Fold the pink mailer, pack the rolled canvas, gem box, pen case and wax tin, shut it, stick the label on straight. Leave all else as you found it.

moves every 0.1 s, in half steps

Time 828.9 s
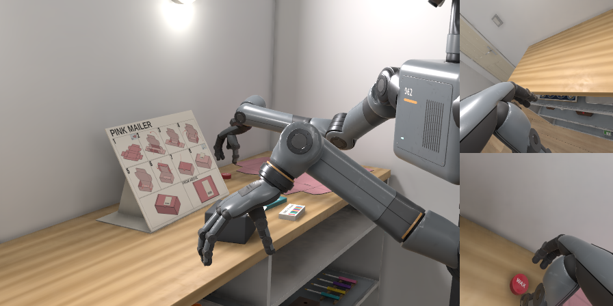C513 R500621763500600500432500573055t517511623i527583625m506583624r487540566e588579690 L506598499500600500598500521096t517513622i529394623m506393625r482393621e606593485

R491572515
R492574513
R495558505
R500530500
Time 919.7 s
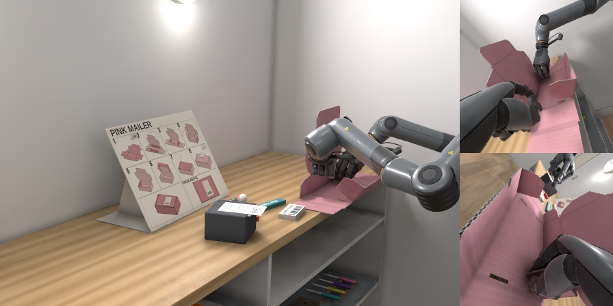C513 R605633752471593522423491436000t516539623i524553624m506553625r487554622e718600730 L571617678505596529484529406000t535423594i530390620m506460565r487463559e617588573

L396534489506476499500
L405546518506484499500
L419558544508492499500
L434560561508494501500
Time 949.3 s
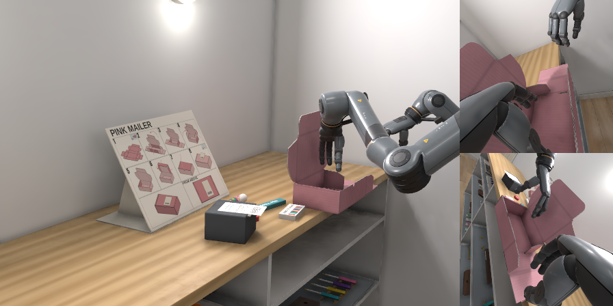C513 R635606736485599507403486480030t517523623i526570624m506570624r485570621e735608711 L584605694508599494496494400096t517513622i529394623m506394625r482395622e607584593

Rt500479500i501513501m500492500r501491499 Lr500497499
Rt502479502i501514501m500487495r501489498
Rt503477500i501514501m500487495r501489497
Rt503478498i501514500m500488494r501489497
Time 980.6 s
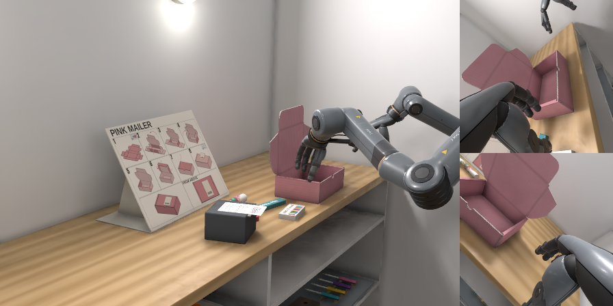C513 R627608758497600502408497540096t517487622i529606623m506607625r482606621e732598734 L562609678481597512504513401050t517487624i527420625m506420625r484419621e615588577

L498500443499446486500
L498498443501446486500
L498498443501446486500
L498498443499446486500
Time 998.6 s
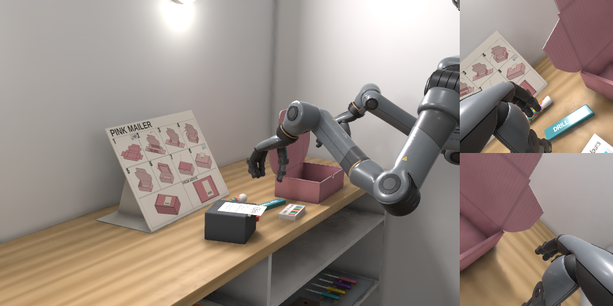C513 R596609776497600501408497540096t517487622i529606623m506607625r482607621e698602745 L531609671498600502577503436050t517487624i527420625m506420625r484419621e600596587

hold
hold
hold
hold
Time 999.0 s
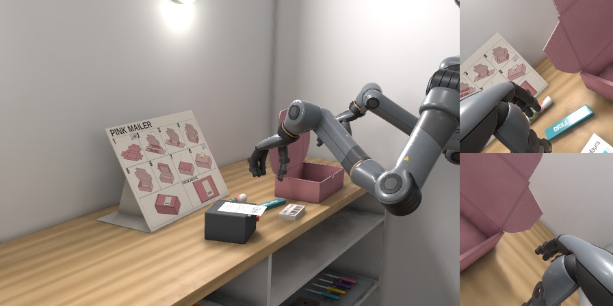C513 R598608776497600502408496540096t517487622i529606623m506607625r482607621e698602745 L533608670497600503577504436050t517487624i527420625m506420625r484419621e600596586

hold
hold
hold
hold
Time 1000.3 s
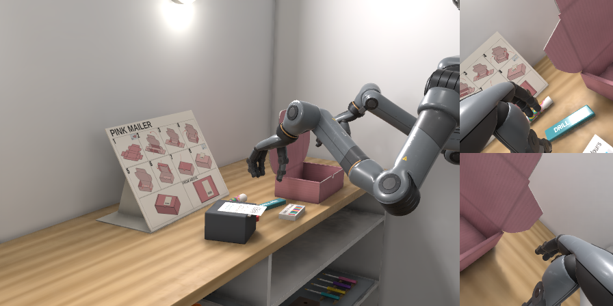C513 R597608776497600502408497540096t517487622i529606623m506607625r482607621e698602745 L532608671498600502577503436050t517487624i527420625m506420625r484419621e600596587

hold
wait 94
L494500501t500498500i500501500m500501500r500501500
L459496511498494500500t500496500r500504500
L423492523498488498500t501488498i500506499m500503499
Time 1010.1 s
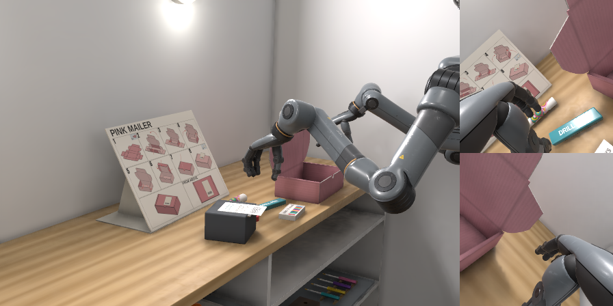C513 R597608776497600502408496540096t517487622i529606623m506607625r482607621e698602745 L528608671498600502578503438048t517485624i526421625m506420625r485420621e598595589

L405490530498486498500t500498500i500501500m500501500
L404492527498486498500t500490498i500506499m500504499
L415504523498486498500t499504500i500500501m500502500
L431520520500488500500t500504500i500501500
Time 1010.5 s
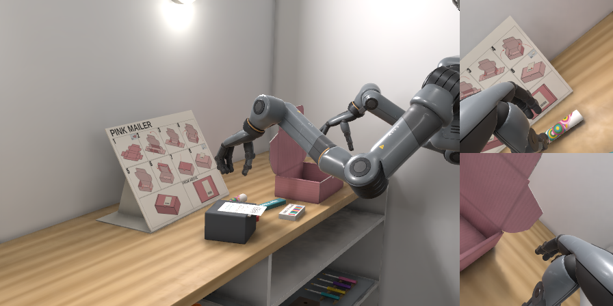C513 R597608776497600502408497540096t517487622i529606623m506607625r482607621e698602745 L507608678501600500585499447038t517478623i526425625m506424624r485423621e585590601

L459548511t500506501i500498500
L483568503
L496552501
L500518500500500500500
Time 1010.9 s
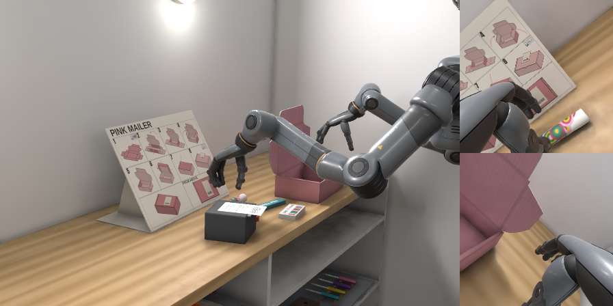C513 R597608776497600502408497540096t517487622i529606623m506607625r482607621e698602745 L503618679500600500586500448043t517483624i526424625m506424624r485423621e585591604

hold
hold
hold
hold
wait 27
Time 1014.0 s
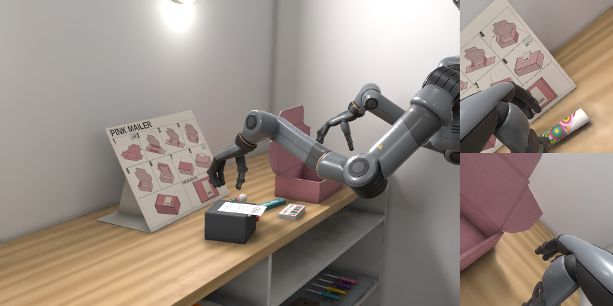C513 R597608776497600502408497540096t517487622i529606623m506607625r482607621e698602745 L503618679500600500586500448043t517483624i526423625m506424624r485423621e585591604

L500536500500506500500
L500568502500512500500
L502574500500510500500
L502558500
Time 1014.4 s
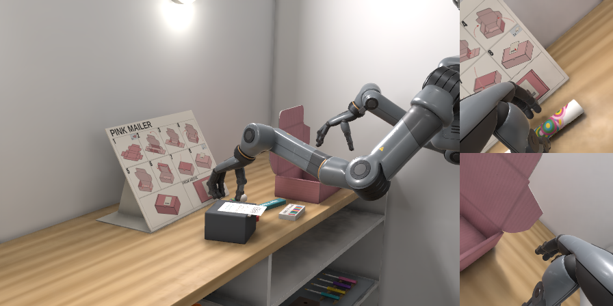C513 R597608776497600502408497540096t517487622i529606623m506607625r482607621e698602745 L503629679500600500582500443043t517483624i526423625m506424624r485423621e587593604

L502532500
hold
hold
hold
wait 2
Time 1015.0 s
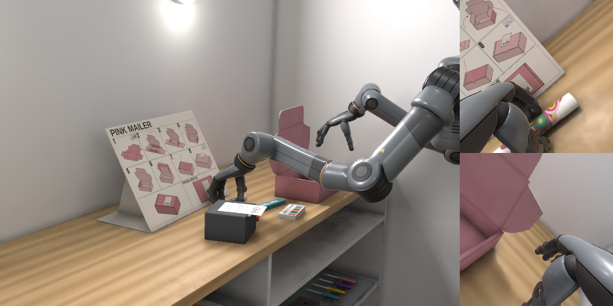C513 R597608776497600502408497540096t517487622i529606623m506607625r482607621e698602745 L503633679500600500582500443043t517483624i526423625m506424624r485423621e588594604

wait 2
Lt500495500i500504500m500504500r500505500
Lt500489500i499510500m500510500r501511500
Lt500488500i499511500m500511500r501513499
Lt500489500i499512500m500512500r501508499
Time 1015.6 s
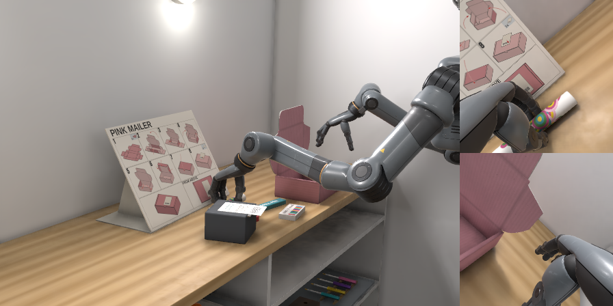C513 R597608776497600502408497540096t517487622i529606623m506607625r482607621e698602745 L503633679500600500582500443026t517474624i525432625m506432624r486433621e588594604

Lt500498500i500501500m500501500r500504500
Lt501494498i500502499
Lt501488496i500504498m500499499
Lm500501499r500503499
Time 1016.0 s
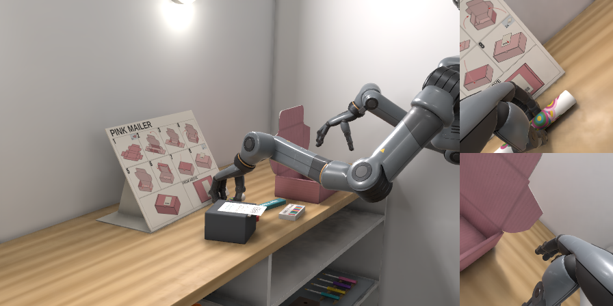C513 R597608776497600502408497540096t517487622i529606623m506607625r482607621e698602745 L503633679500600500582500443022t517471623i525433625m506433624r486435622e588594604

Lt501488497i499508498m500504499r500504499
hold
hold
hold
Lt500488497
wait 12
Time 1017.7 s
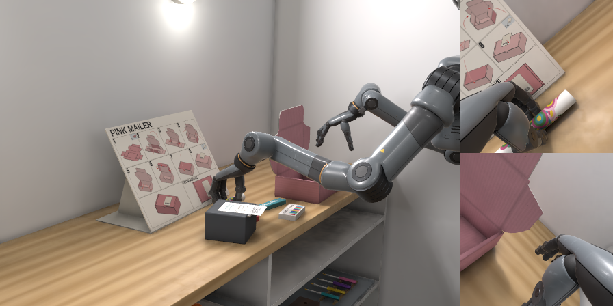C513 R597608776497600502408497540096t517487622i529606623m506607625r482607621e698602745 L503633679500600500582500443021t517472623i525434624m506434624r486436621e588594604

L500452500
L502404500
L513388498
L530404493500500500500
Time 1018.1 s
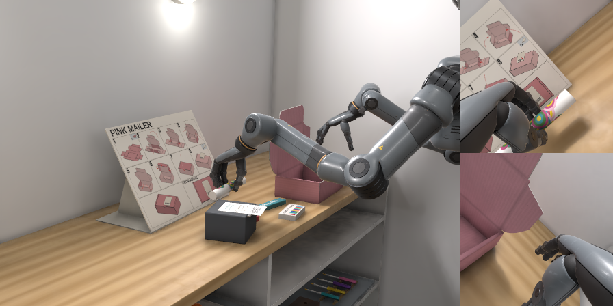C513 R597608776497600502408497540096t517487622i529606623m506607625r482607621e698602745 L503620679500600500582500443021t517472623i525434624m506434624r486436621e586591603

L561436487502498502500
L593470482502498502500
L610490477502496502500
L618498477502496502500
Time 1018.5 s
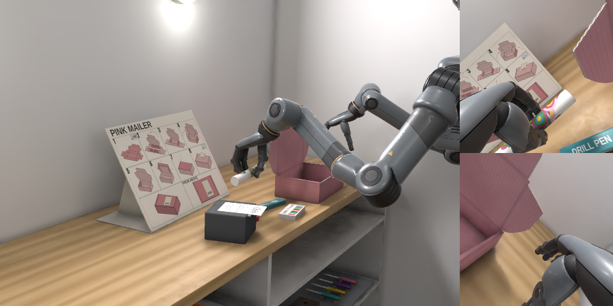C513 R597608776497600502408497540096t517487622i529606623m506607625r482607621e698602745 L521608675497600502583503445021t517472623i525434624m506434624r486436621e594595595

L619502483502496502500e565524453
L613502496502496502500
L594504529
L575504566500498500500
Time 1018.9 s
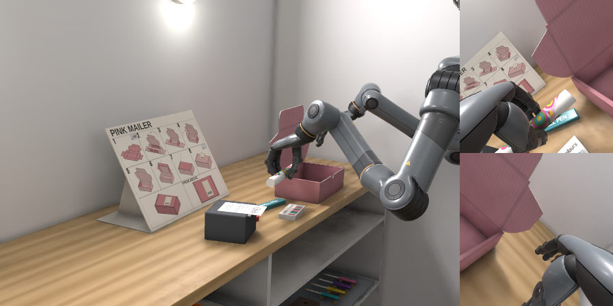C513 R597608776497600502408497540096t517487622i529606623m506607625r482607621e698602746 L545608675495600503585506447021t517472623i525434624m506434624r486436621e605600588

L560502594502496500500
L552502607502496502500
L551502611t500489497r500504498
L551500611502498500500
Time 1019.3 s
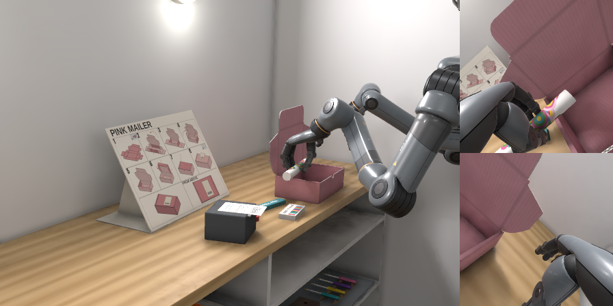C513 R597608776497600502408497540096t517487622i529606623m506607625r482607621e698602746 L557608697493600503586508449021t517472623i525434624m506434624r486436621e602603605

L551500611504498501500
L550502608504498503500
L541512599503498507500r500502499e497492573
L525526586506498511500e488486547
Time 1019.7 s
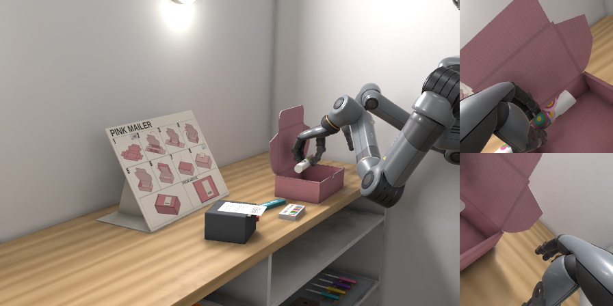C513 R597608776497600502408497540096t517487622i529606623m506607625r482607621e698602745 L567609721490599505587511451021t517472623i525434624m506434624r486436621e601602625

L501554561516498525500e489494502
L481576537524500539500e498504467
L476582518522502534500
L480572509516502523500
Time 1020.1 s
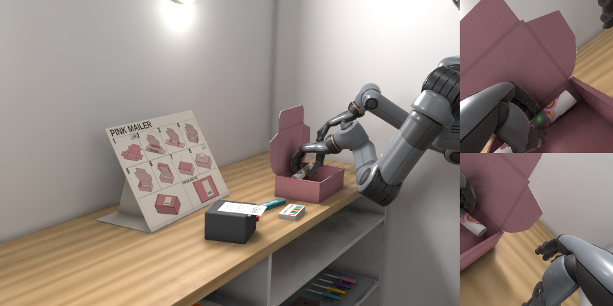C513 R597608776497600502408497540096t517487622i529606623m506607625r482607621e698602745 L564623732468593517582536455021t517472623i525434624m506434624r486436620e600602623

L487556502508502514500
L496542499
L498522500
L498512498
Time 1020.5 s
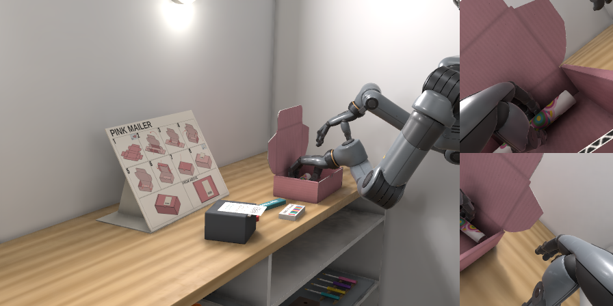C513 R597608776497600502408496540096t517487622i529606623m506607625r482607621e698602745 L563630732463590521579543456021t516471623i525433624m506434624r486435621e601603621

hold
hold
hold
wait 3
L498502502500500500500
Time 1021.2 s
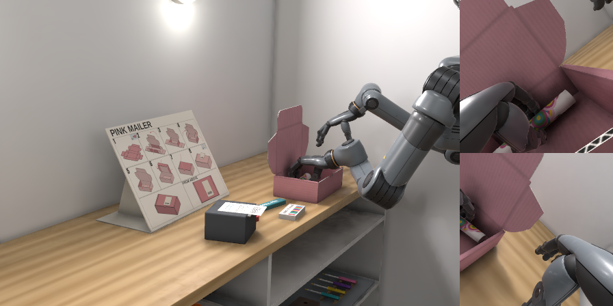C513 R597608776497600502408496540096t517487622i529606623m506607625r482607621e698602745 L563631732463590521579543456020t516470622i525433625m506434624r486435621e601603621

Lt501491498r500503499
hold
hold
hold
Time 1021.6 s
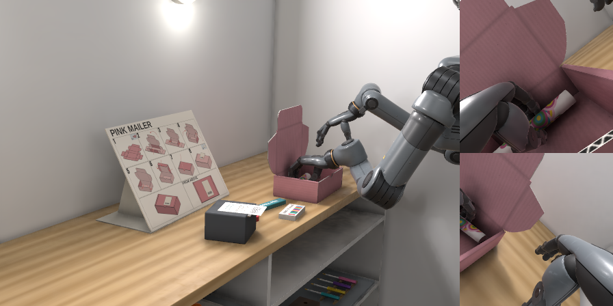C513 R597608776497600502408497540096t517487622i529606623m506607625r482607621e698602745 L563630733463590521579543456021t517471623i525433625m506434624r486435621e601603621

L500500500
hold
hold
hold
Lt501493499i500505499m500502499r500502499
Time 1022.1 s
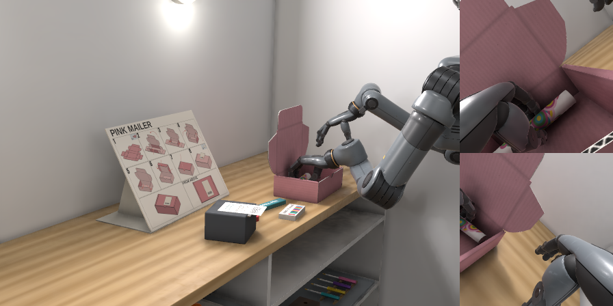C513 R597608776497600502408497540096t517487622i529606623m506607625r482607621e698602745 L563630733463590521579543456021t517471623i525433625m506434624r486435620e602603621

Lt500498500i500501500m500501500r500501500
Lt500501500i500499500m500499500r500499500
Lt500501500i500499500m500498500r500498500
Lt500502500i500498500m500497500r500498500
